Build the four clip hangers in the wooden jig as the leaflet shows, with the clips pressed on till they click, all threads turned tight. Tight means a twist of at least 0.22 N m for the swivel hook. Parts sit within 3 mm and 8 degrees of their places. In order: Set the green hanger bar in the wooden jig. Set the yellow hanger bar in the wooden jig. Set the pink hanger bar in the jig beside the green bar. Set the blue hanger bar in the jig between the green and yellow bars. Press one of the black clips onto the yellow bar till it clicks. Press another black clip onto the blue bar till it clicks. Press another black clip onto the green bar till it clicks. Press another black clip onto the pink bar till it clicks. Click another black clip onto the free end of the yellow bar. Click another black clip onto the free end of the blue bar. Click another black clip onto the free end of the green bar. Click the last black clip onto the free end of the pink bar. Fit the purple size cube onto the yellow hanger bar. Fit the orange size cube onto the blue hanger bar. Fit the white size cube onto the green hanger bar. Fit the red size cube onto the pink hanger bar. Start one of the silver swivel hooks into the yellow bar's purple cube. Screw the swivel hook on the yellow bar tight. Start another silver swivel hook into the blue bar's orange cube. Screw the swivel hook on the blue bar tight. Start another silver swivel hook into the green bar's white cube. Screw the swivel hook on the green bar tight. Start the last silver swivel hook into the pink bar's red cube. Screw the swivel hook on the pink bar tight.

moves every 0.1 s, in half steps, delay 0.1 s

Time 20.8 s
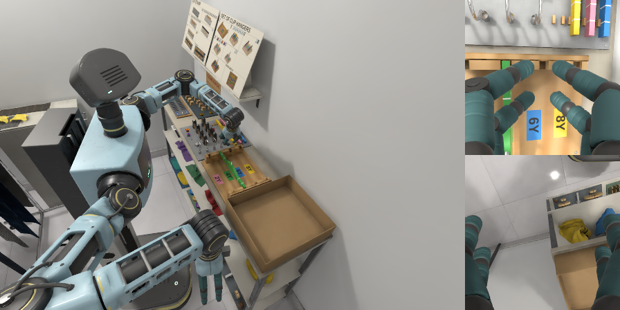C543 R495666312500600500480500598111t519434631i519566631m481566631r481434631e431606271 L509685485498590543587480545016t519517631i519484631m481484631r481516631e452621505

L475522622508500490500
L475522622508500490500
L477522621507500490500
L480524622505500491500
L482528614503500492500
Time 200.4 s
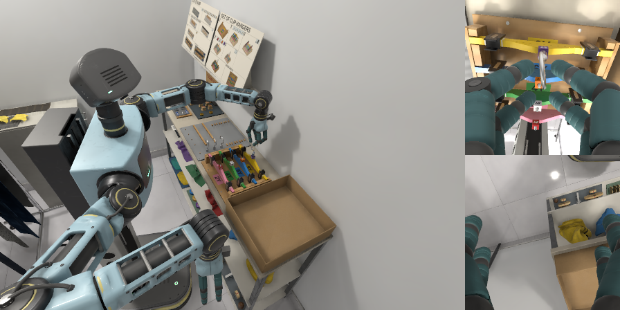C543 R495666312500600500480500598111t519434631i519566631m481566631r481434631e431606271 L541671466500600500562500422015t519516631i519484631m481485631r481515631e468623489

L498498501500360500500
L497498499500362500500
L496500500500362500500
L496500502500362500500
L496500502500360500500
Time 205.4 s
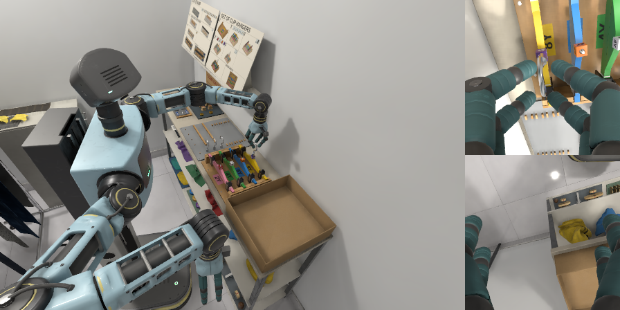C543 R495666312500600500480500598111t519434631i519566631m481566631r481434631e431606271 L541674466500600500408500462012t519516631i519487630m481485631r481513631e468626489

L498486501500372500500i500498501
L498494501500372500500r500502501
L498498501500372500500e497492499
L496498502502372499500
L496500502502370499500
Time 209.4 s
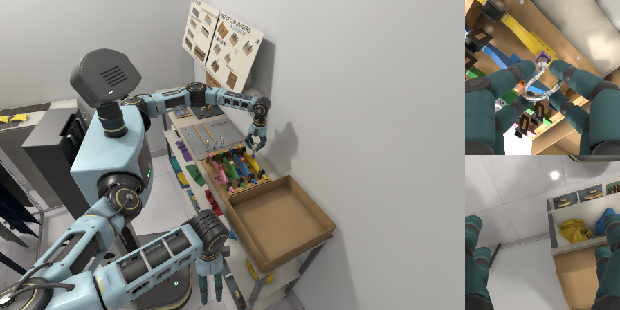C543 R495666312500600500480500598111t519434631i519566631m481566631r481434631e431606271 L541679466500600500589500455013t519514631i519485631m481485631r481515631e468627489

L498498501500636500500
L498500501500636500500t499501499
L498500501500636500500
L496498502500636500500
L496498502500634500500t500501500m500500499
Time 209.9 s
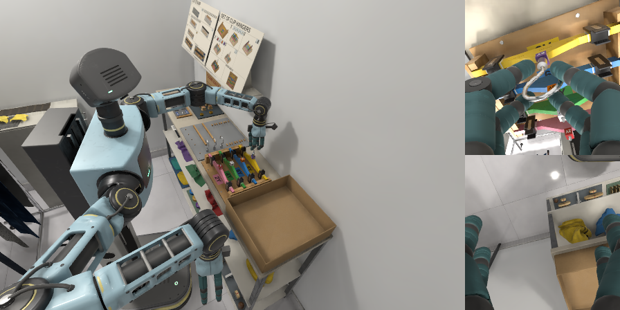C543 R495666312500600500480500598111t519434631i519566631m481566631r481434631e431606271 L541679466500600500493500400014t518515630i519485631m481485631r481515631e468626489

L496498502500634500500
L498500501500636500500
L498500501500636500500i500502499m500502499r500498499
L498496501500622500500t500495499i500511496m500510497r500489496
L496484502500556500500t500489495i500519491m500519492r500480491
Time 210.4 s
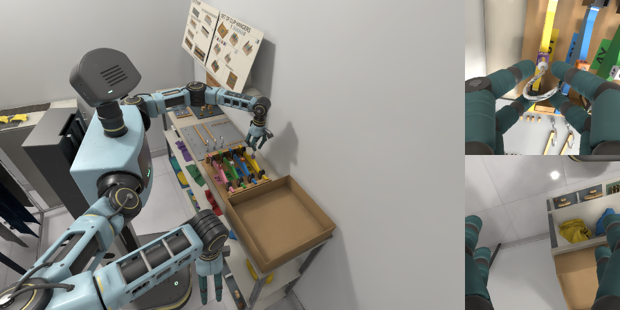C543 R495666312500600500480500598111t519434631i519566631m481566631r481434631e431606271 L541679466500600500415500447013t518515630i519486631m481486630r481514631e468626489

L496470502500478500500t500485493i500523488m500523489r500477488
L496462502500414500500t500492497i500510495m500512495r500489495
L497462499500382500500t500507504i500488505m500491504r500510504
L497472499500370500500
L497486499499368498500r500509503
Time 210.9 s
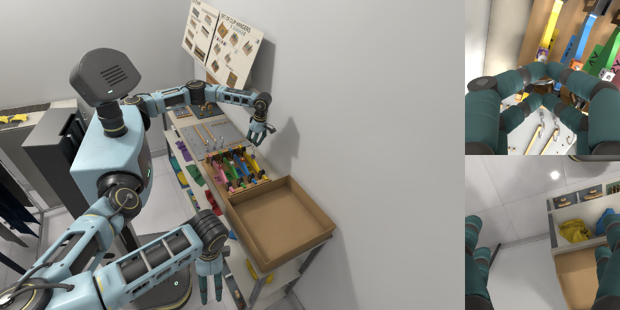C543 R495666312500600500480500598111t519434631i519566631m481566631r481434631e431606271 L541673466500600501439500421001t518511630i519493628m481492629r481508629e468624489

L498494501499366498500m500495501
L496498502499366498500
L496498502500366500500
L496500502500368500500
L498500501500368500500
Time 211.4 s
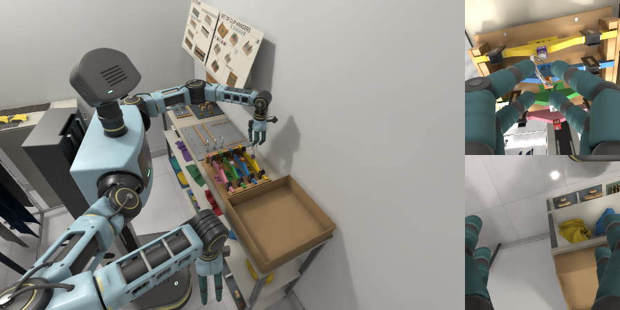C543 R495666312500600500480500598111t519434631i519566631m481566631r481434631e431606271 L541672466500600500547500412014t518515631i519485631m481485631r481515631e468623489

L498500501500368500500
L498498501500366500500
L496498502500366500500
L496500502500366500500
L496504502500368500500
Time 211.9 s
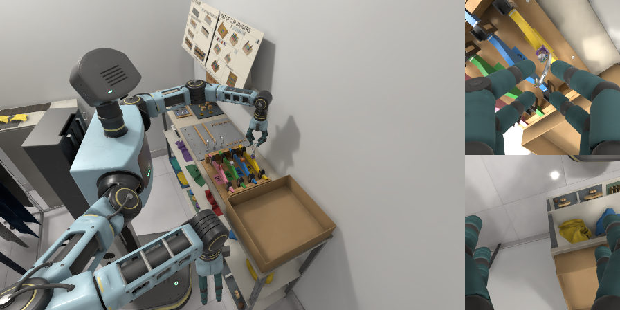C543 R495666312500600500480500598111t519434631i519566631m481566631r481434631e431606271 L541672466500600500599500485014t518515632i519485631m481485631r481515631e468623489

L498516501500370500500
L498530501500384500500
L498538501500434500500
L496536502500488500500e500506500
L496522502500514500500e498504501
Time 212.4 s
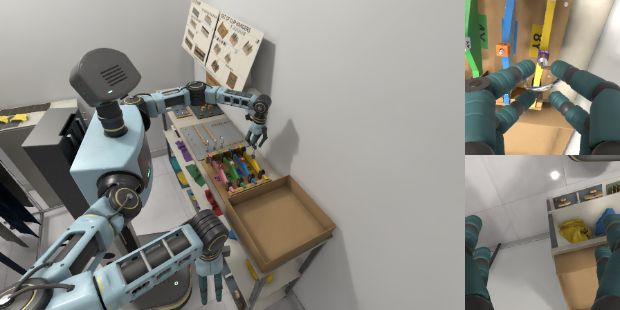C543 R495666312500600500480500598111t519434631i519566631m481566631r481434631e431606271 L541677466500600500580500561014t518515632i519485631m481485631r481515631e468625489

hold
hold
hold
L498500501
L498500501500508500500
L498500501500548500500
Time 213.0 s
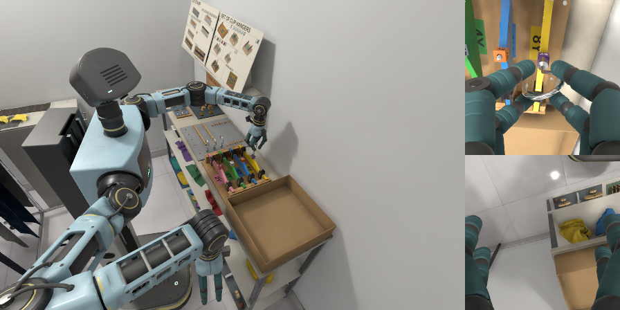C543 R495666312500600500480500598111t519434631i519566631m481566631r481434631e431606271 L541679466500600500584500554014t518515632i519485631m481485631r481515631e468626489

L498498501500592500500
L496498502499622498500
L496498502499632498500
L496500502500636500500t501500499
L498500501500632500500
